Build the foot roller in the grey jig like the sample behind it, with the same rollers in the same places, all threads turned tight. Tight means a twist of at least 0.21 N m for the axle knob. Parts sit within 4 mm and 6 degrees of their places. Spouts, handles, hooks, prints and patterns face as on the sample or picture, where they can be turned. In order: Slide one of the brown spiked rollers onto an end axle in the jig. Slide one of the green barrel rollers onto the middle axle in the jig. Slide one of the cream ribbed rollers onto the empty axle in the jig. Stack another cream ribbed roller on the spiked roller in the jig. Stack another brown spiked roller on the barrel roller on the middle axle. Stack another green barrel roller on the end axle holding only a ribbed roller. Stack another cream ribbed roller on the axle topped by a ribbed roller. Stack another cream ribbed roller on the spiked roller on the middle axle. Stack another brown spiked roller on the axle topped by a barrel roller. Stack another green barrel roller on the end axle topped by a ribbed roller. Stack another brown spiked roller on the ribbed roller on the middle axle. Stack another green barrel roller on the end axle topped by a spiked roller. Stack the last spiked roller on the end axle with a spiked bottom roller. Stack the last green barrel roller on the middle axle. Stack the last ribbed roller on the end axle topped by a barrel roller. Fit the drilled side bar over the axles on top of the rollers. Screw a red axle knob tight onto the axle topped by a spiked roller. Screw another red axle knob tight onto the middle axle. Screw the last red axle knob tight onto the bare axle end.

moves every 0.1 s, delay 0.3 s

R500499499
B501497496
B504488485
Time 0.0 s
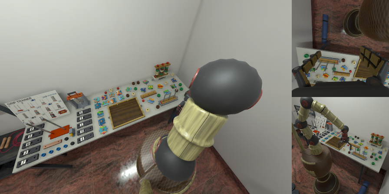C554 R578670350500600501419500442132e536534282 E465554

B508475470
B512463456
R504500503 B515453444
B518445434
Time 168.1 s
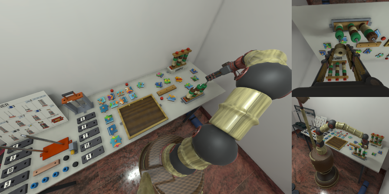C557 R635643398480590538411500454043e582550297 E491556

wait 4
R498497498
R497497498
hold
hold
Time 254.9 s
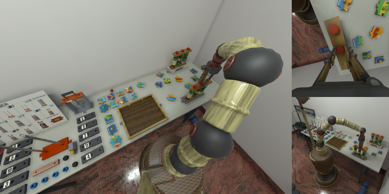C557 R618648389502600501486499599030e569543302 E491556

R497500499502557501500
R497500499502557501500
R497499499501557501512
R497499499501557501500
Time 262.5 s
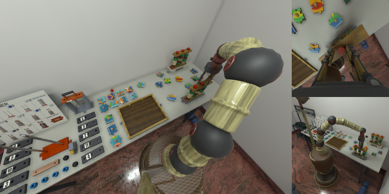C557 R617649389500600501600500491042e570543302 E491556

R499498499500443499500
R499498500500443499500
R499498499500443499500
R499498498500444499500
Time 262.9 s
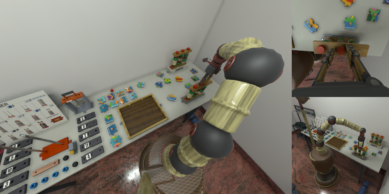C557 R618649389501600502576498565042e570543302 E491556

R499498498500444500500
R499498499500443500500
R500498499500443499500
R500498499500444499500
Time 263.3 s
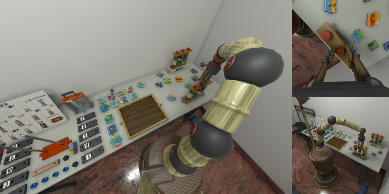C557 R617649389501600502504498600042e570543302 E491556

R499498499500444499500
R499498499500443499500
R499498499501443499500
R499498499500443499500
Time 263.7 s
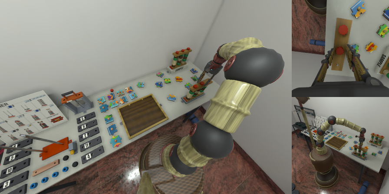C557 R618648389500600502430498572042e570543302 E491556

R499498498500444499500
R499498499500444499500
R500498499500444499500
R500498499500443499500
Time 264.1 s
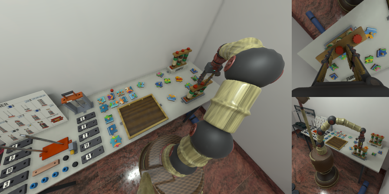C557 R617648389500600502400500498042e570543302 E491556

R499498499500443500500
R499498499500443500500
R499498499501444499500
R499498499501444499500
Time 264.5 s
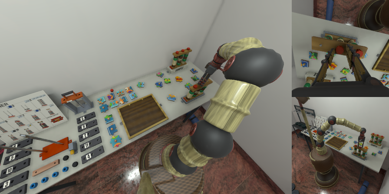C557 R618648389500600502433501426042e570543302 E491556

R499498498500443499475
R499498499500443499500
R499498499500447499500
R499498499501466500500
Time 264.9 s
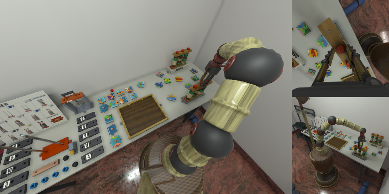C557 R617648389499600502507502400042e570543302 E491556

R499498499501487500500
hold
hold
hold
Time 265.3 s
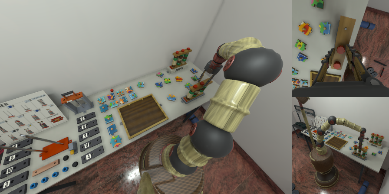C557 R617648389500600501570501428039e570543302 E491556

hold
R499498499500521500500
R499498499500542501500
R499498498500552501500
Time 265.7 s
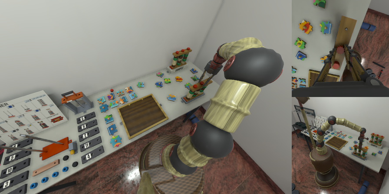C557 R617648389500600502571501429030e570543302 E491556

R499498499499553501500
R499498499499553501500
R499498499499552501500
R499498498500552501500
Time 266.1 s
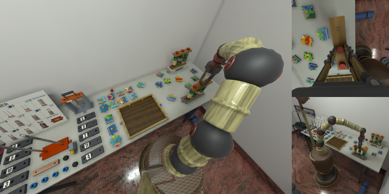C557 R617648389500600502531502405030e570543302 E491556

R498498498499553502500
R498498498499553502500
R498498498500553502500
R498498498500553502500
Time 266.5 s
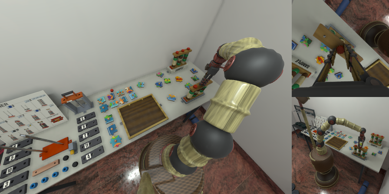C557 R618648389500600502457502410030e570543302 E491556

R497498497500553502500
R497498497500552502500
R497498497500552503500
R497498498500553503500
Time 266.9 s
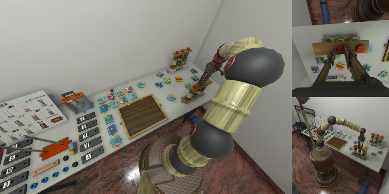C557 R618649389501600503406502465030e569543301 E491556

R496499498500551503500
R496499498500539503500
R496499498501526504500
R496499498501519504500
